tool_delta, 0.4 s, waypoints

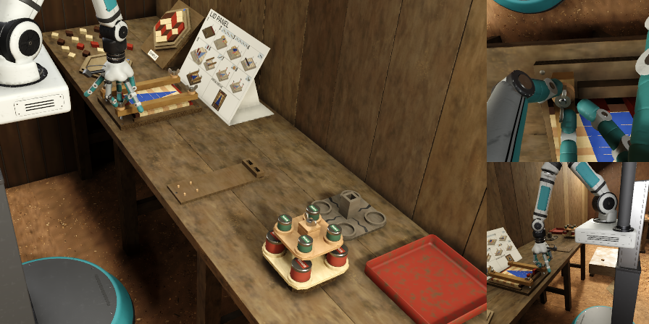R -373 939 1733, 0 100 0, 44 0 90, 24, tips 0 -22 146, 108 -35 133, 11 15 146, -10 16 146, -113 -36 129. Base. Camera 1827, 3 56 83, 100 -5 0

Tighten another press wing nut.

R497503500500500591486t500509495i500500500m495493496r504493496l505501504 B500500500
